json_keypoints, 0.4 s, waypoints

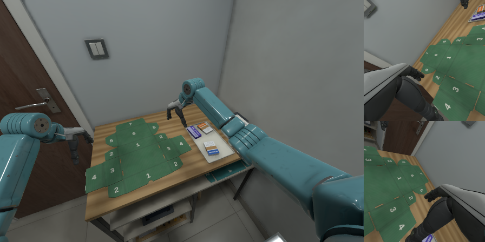R 648 -210 179, -10 -4 -99, 90 42 -11, 96, tips 15 -12 123, 21 106 124, 4 106 125. L 615 201 179, -11 3 -99, -96 26 11, 96, tips 15 12 123, 21 -106 124, 4 -106 125. Base. Head -22 39. Camera 139 -32 618, 72 -29 -63, -37 -93 0
{"right": {"points": [660.0, -204.5, 298.5, 596.1, -234.1, 185.3, 700.7, -185.4, 173.1], "thumb": [15.0, -12.0, 123.1], "index": [21.2, 105.6, 124.3], "middle": [4.0, 106.3, 125.3]}, "left": {"points": [627.2, 197.0, 298.4, 559.0, 215.9, 185.5, 670.2, 185.3, 172.8], "thumb": [15.2, 11.9, 123.1], "index": [21.2, -105.6, 124.3], "middle": [4.1, -106.2, 125.3]}, "base": [0.0, 0.0, 0.000], "head": [-0.384, 0.682]}

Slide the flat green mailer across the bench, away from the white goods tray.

{"right": {"points": [661.0, -205.0, 241.0, 597.1, -234.5, 127.9, 701.7, -185.8, 115.5]}, "left": {"points": [628.2, 197.6, 240.4, 560.0, 216.4, 127.5, 671.2, 185.8, 114.8]}, "base": [0.1, -0.2, 0.000]}
